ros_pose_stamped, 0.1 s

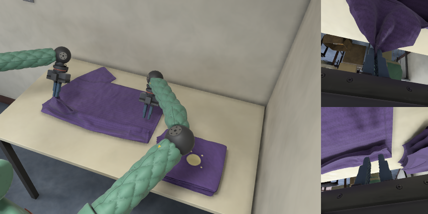R 859 -171 80, -57 -3 -82, 5 -100 0, 18. L 722 290 177, -59 -4 -81, 6 -100 0, 4. Base. Camera -81 -619 1192, 66 26 -71, 39 -92 3
right_pose: {position: {x: 0.8589, y: -0.1710, z: 0.0799}, orientation: {x: 0.953, y: 0.026, z: -0.301, w: 0.006}}
right_gripper: {position: 0.0177}
left_pose: {position: {x: 0.7224, y: 0.2904, z: 0.1770}, orientation: {x: 0.950, y: 0.027, z: -0.310, w: 0.011}}
left_gripper: {position: 0.0037}
base: {forward: 0.0000, left: 0.0000, turn_left: 0.000}

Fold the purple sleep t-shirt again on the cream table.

right_pose: {position: {x: 0.8591, y: -0.1709, z: 0.0797}, orientation: {x: 0.953, y: 0.026, z: -0.302, w: 0.006}}
left_pose: {position: {x: 0.7232, y: 0.2918, z: 0.1763}, orientation: {x: 0.950, y: 0.027, z: -0.311, w: 0.011}}
left_gripper: {position: 0.0000}
